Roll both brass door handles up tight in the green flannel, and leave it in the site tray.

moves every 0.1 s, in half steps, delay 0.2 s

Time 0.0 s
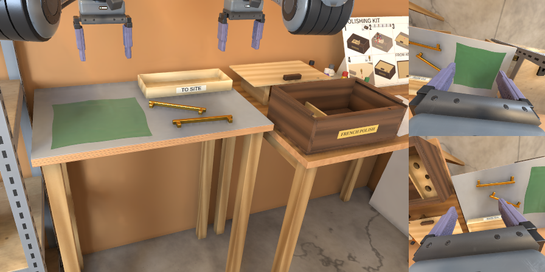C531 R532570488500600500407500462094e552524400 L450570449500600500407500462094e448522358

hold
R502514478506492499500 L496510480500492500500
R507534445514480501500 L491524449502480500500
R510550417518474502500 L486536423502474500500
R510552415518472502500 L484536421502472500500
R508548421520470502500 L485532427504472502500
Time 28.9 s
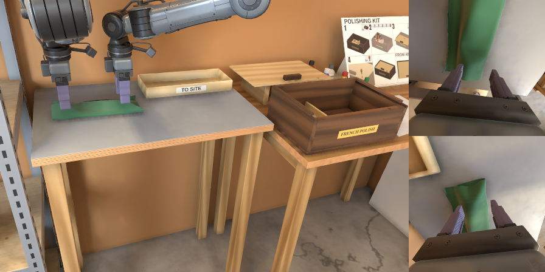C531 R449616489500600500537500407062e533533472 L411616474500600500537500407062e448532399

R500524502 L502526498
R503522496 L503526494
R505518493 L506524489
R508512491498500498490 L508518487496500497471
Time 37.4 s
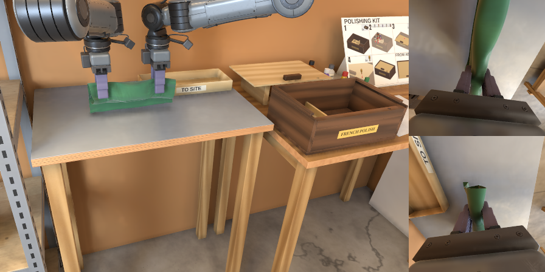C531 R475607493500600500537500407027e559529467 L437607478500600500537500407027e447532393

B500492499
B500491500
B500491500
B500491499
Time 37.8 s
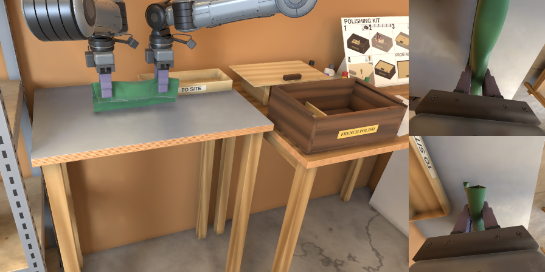C531 R478607495500600500537500407027e562529469 L440607480500600500537500407027e449532396

B500490499
B500490500
B501490500
B501490500
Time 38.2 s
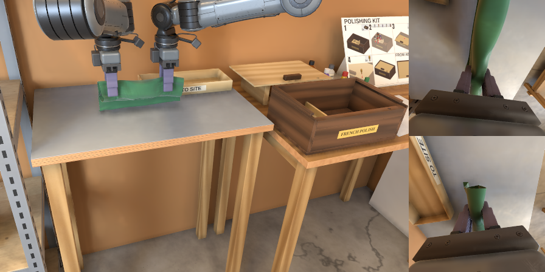C531 R482607498500600500537500407027e565529471 L444607483500600500537500407027e453532398

B500491499
B500491499
B500492500
B500493500
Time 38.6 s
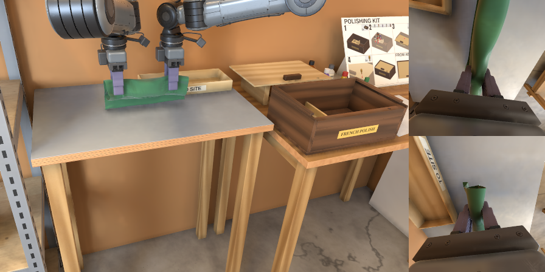C531 R485607501500600500537500407027e568529474 L447607486500600500537500407027e456532401

B500494500
B500494500
B500496500
B500497499
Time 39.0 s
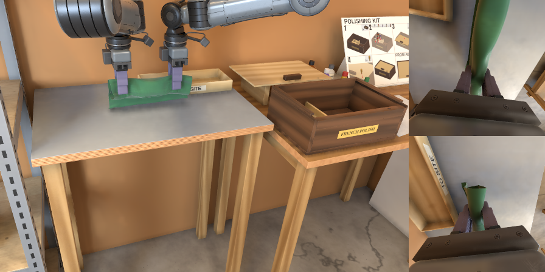C531 R487607502500600500537500407027e571529476 L449607487500600500537500407027e458532403

hold
R500498500
B500499500
B500497500
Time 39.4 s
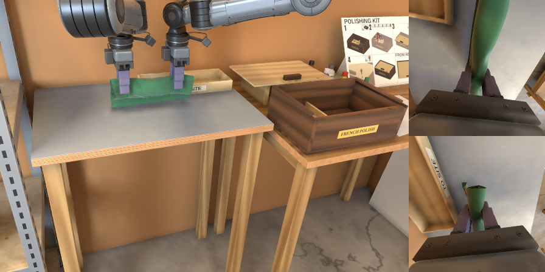C531 R488607503500600500536500407027e572529476 L450607488500600500536500407027e459532403

B500495500
B501494500
B501493500
B500492500
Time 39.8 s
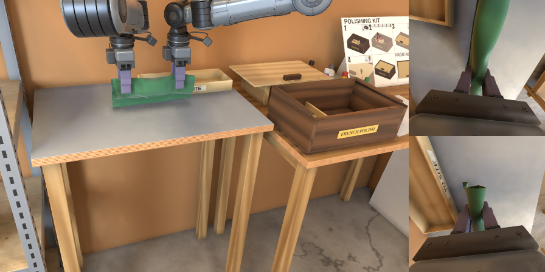C531 R490607504500600500536500407027e573529477 L452607489500600500536500407027e460532405

B500492500
B500491499
B500490499
B500490500
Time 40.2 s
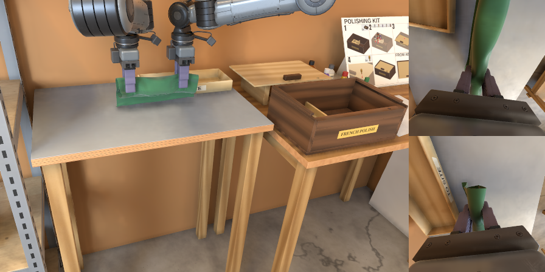C531 R492607506500600500536500407027e576529480 L454607491500600500536500407027e463532407

B500490500
B500490499
B501491499
B501491500
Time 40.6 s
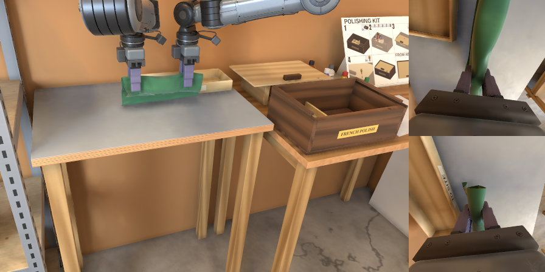C531 R496607509500600500536500407027e580529482 L458607494500600500536500407027e466532410

B500492500
B500493500
B500494499
B500495499
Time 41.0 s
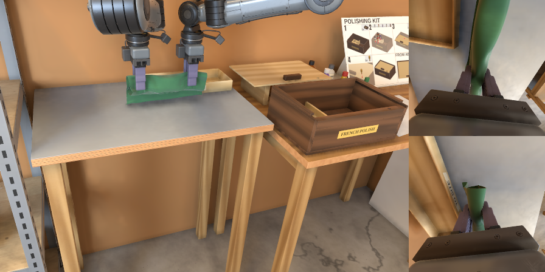C531 R499607511500600500536500407027e582529484 L461607497500600500536500407027e469532412

B500497500
B500498500
hold
hold
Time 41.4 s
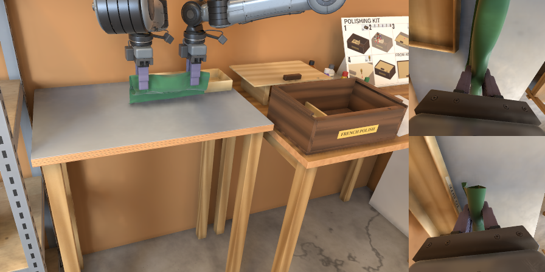C531 R500607512500600500536500407027e584529485 L462607498500600500536500407027e470532413

hold
R500500500
hold
Le493500495
Le483500489
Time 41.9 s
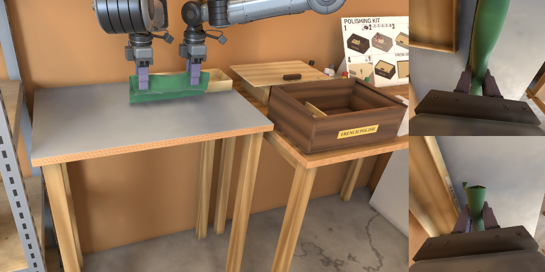C531 R500607512500600500536500407027e584529485 L462607498500600500536500407027e470532413

Le480500487
Le480500487
Le481500489
Le481500491
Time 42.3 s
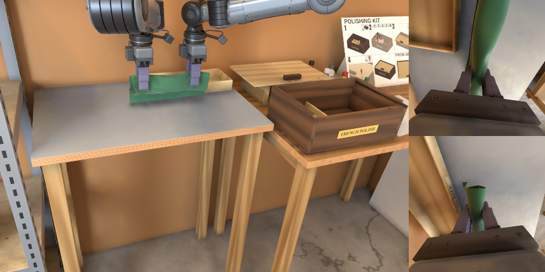C531 R500607512500600500536500407027e584529485 L462608498500600500536500407027e466532411

Le483500493
Le484500498
L500498502e484500500
R526500512 L527498510e488500510
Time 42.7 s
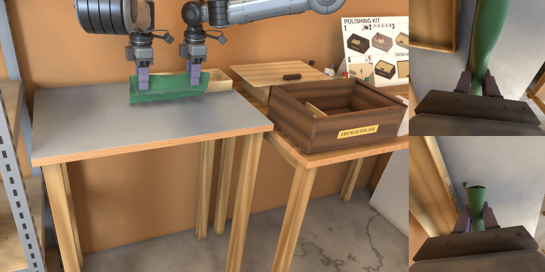C531 R500607512500600500536500407027e584529485 L462608498500600500536500407027e462532409

R567500528500498500500 L569500525500498498500e496502530
R593502538 L596502537e501504545
R591502542500498500500 L593502540500498500500e510504552
R560506547 L562504546
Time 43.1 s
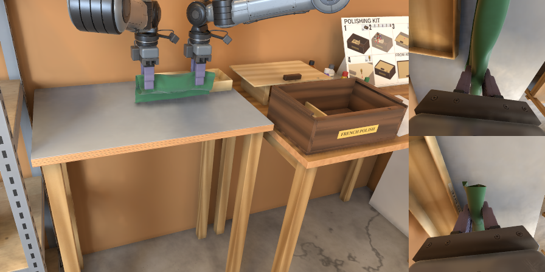C531 R510608516500600500537500407027e590526479 L472608501500600500537500407027e460533415

R526510556502498498500 L526510554
R494512564 L495512562
R478510567 L478510565
R472506565 L472506565
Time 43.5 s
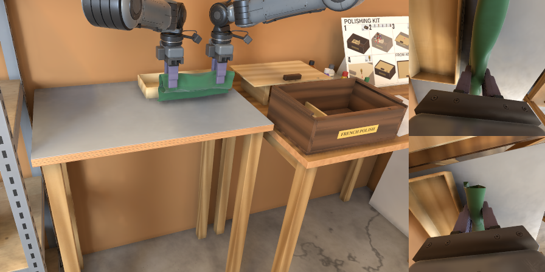C531 R521610528500600500538500407027e587527475 L483610512500600500538500407027e464532428

R472502565 L472502567
R478508555 L478508555
R484522538 L486520536
R493534517 L494532515e493492533
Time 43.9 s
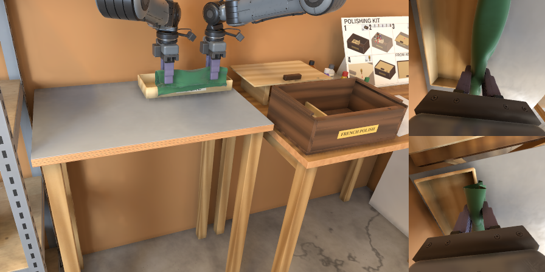C531 R515612542500600500538500407027e577531483 L477612527500600500538500407027e465530442

R497538504 L499538504e492494523
R500534500 L500534500
R500524500 L500524500
R500512500 L500512502
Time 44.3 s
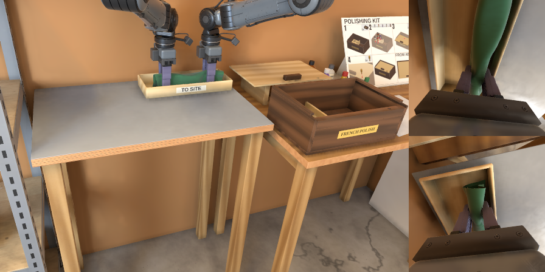C531 R514619545500600500538500408027e574532487 L476619530500600500538500407027e464529448

L500504500
hold
hold
R500498500 L500498500
hold
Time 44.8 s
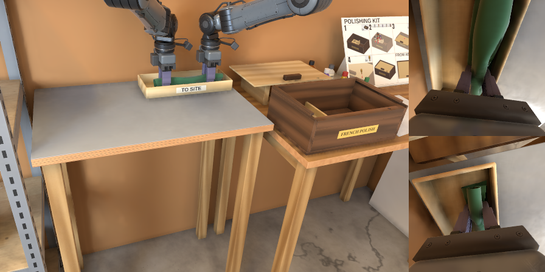C531 R514621546500600500538500407027e574532488 L476622530500600500538500407027e464528449

R500500500
hold
R500500500500500500510 L500500500500500500510
R500500500500500500509 L500500500500500500509
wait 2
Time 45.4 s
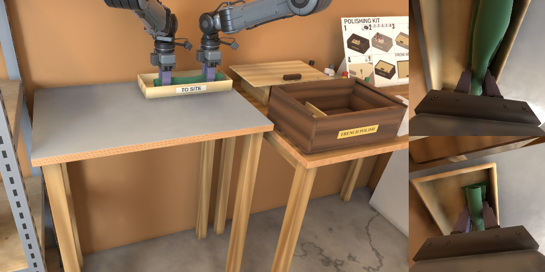C531 R514621546500600500538500407027e574532488 L476621530500600500538500407027e464528449

hold
hold
hold
hold
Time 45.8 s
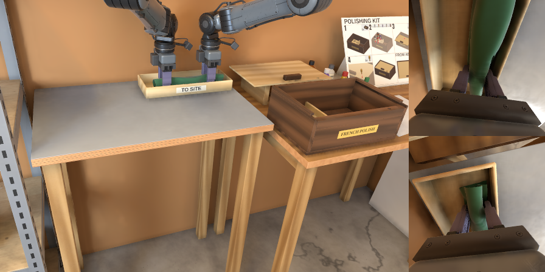C531 R514621546500600500538500408036e574532488 L476621530500600500538500407036e464528449

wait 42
R500498500 L500498500
R500482498 L500482498
R500462498 L500460498
R500450498 L500448498
R500446498 L500446498
R506448489 L506448489
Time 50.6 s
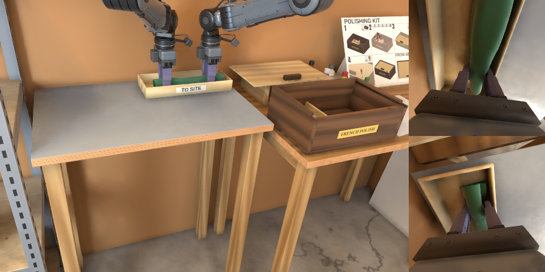C531 R514615545500600500538500407036e575531485 L476615530500600500538500407036e464529445

R512452475 L510452473
R516456458 L517456456
R520458446 L522458447
R525458443 L525458443
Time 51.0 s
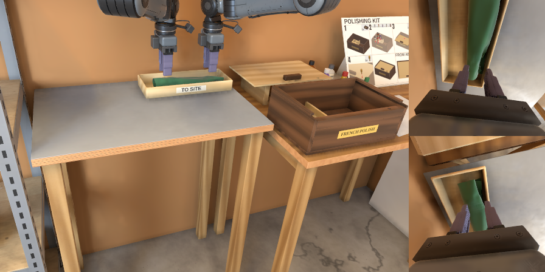C531 R515604542500600500538500407036e579529478 L478604526500600500538500407036e464531436

R524460445 L522460445
R513476466 L515476466
R504492488 L504494488
L500500502
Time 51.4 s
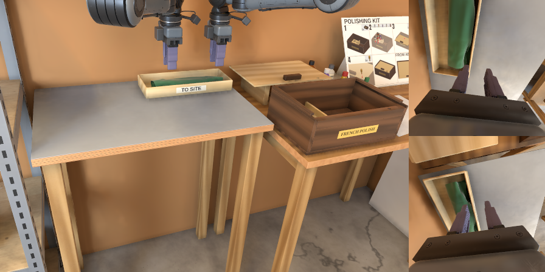C531 R520595530500600500538500408036e588525471 L483595514500600500538500407036e463533425

hold
hold
hold
R500500502 B500500499
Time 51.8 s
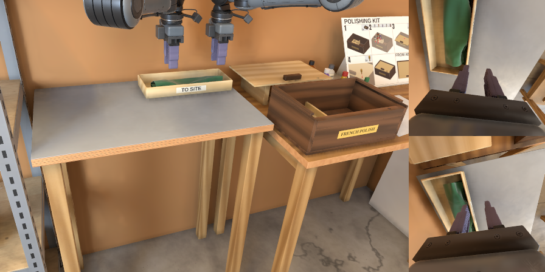C531 R520594529500600500538500407036e588525471 L483595514500600500538500407036e463533425

B504497491
B510492476
B514489465
L502498504 B514490467
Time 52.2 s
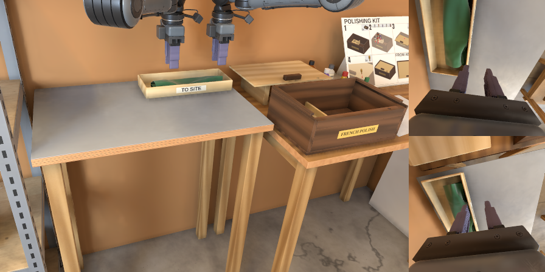C531 R523594531500600500535500406036e589525471 L485595517500600500535500406036e462533430

B508494481
hold
hold
hold
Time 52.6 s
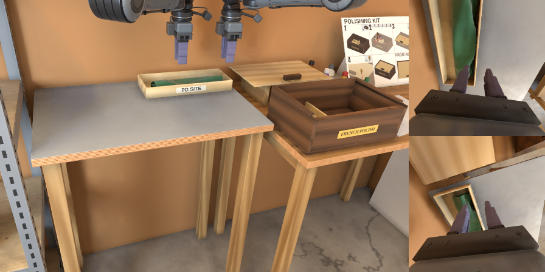C531 R529594536500600500529500404036e590525471 L490595524500600500528500404036e461533438

hold
hold
R475518515500494500503 L478520507500494500503
R450536529500490500507 L453538516500490500507
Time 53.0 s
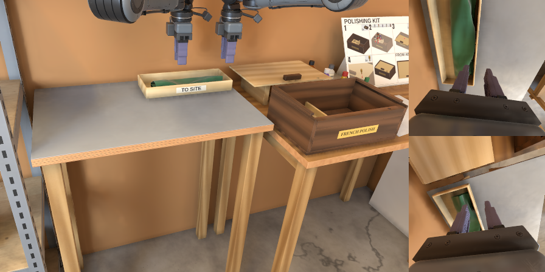C531 R528594536500600500529500404036e590525471 L489595524500600500529500404036e461533438

R438542535500488500500 L443542521500488500500
R444542531500488502500 L451542519500488500500
R460542530 L465542520500492500500
R474538529500498500500 L477536523
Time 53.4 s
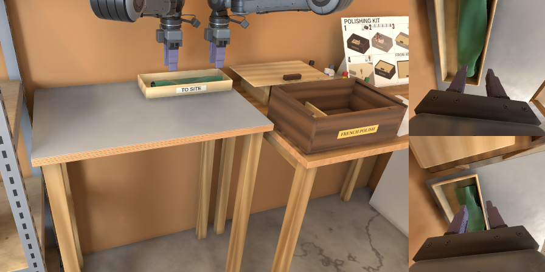C531 R517603543500600500537500407043e583530483 L479604528500600500537500407043e461533440

R489522517 L491520516
L498506504
hold
R500500500 L500500500
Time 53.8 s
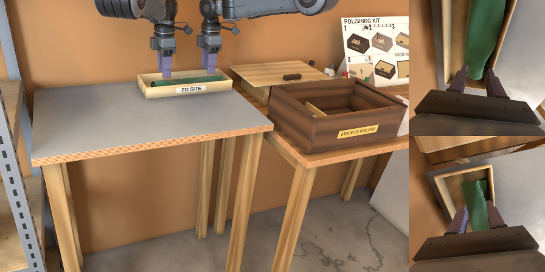C531 R513608547500600500538500407043e579531488 L476609531500600500538500408043e462532444

R500504502 L500504502
R500522500 L500522500
R502540500 L500540500
R500544500 L500544500
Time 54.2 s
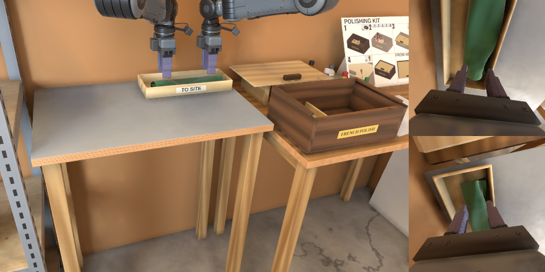C531 R513611546500600500538500407043e579531489 L476611531500600500538500407043e462532444

R500540500 L500540502
R500532500 L500534500
R500526500 L500526498
R500514500
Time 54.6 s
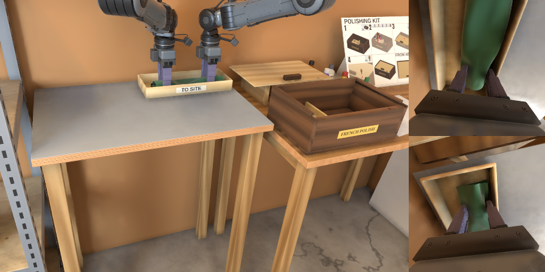C531 R513619547500600500538500407043e578532492 L476620531500600500538500408043e462532448

L500504500
hold
L500500500
hold
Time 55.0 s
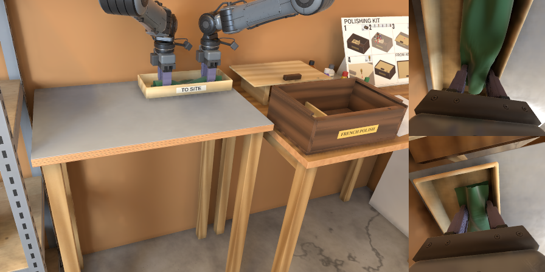C531 R513621547500600500538500407043e577532493 L476622531500600500538500407043e463532448

hold
R500500500500500500490 L500500500500500500490
R500502500500500500490 L500500500500500500490
R500502500500500500490 L500500500500500500490
L500500500500500500490
L500500500500500500490
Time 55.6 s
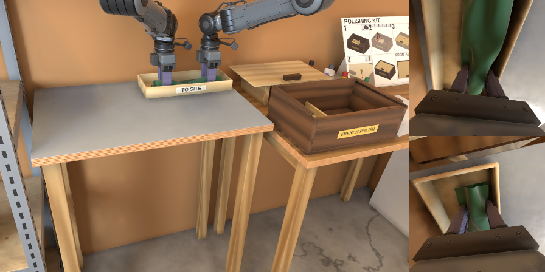C531 R513621546500600500538500407043e577532493 L476622531500600500538500407033e463532448

R498500500500500500490
hold
R500500500
hold
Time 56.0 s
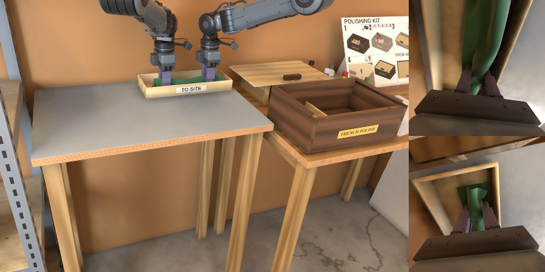C531 R513621546500600500538500407028e577532493 L476622531500600500538500407027e462532448

R500500500500500500496
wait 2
R498490506 L498490506
R495484514 L493482514
R491488524 L491486524
R488496529 L488496529
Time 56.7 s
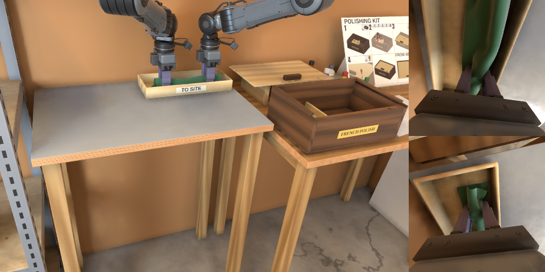C531 R513620547500600500538500407028e577532493 L476620531500600500538500407027e462532449

R489502527 L489502527
R489504525 L489506525
R493506520 L493508520
R495506516 L495506516
